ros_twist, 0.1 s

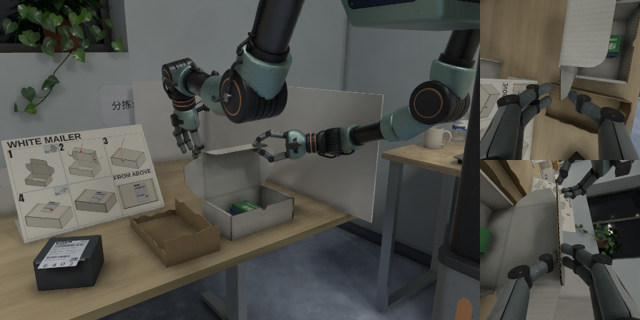R 595 -64 221, 73 68 -12, 16 0 99, 0, tips 0 -7 145, 12 8 146, -12 9 146. L 629 149 235, 32 -25 -91, -95 -12 -30, 24, tips 0 21 145, 12 -20 147, -12 -20 147. Base. Camera -315 612 495, 80 -53 -27, -56 -83 -1

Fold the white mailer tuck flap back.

right_twist: {linear: {x: -0.009, y: 0.003, z: -0.057}, angular: {x: 0.00, y: 0.00, z: 0.00}}
right_gripper: {position: 0.002}
right_thumb: {thumb_x: 0.000, thumb_y: -0.015, thumb_z: -0.003}
right_index: {index_x: 0.000, index_y: 0.018, index_z: -0.004}
right_middle: {middle_x: 0.000, middle_y: 0.011, middle_z: -0.002}
left_twist: {linear: {x: 0.000, y: 0.000, z: 0.000}, angular: {x: 0.00, y: 0.00, z: 0.00}}
left_gripper: {position: 0.024}
left_thumb: {thumb_x: 0.000, thumb_y: 0.000, thumb_z: 0.000}
left_index: {index_x: 0.000, index_y: 0.000, index_z: 0.000}
left_middle: {middle_x: 0.000, middle_y: 0.000, middle_z: 0.000}
cmd_vel: {linear: {x: 0.000, y: 0.000}, angular: {z: 0.00}}
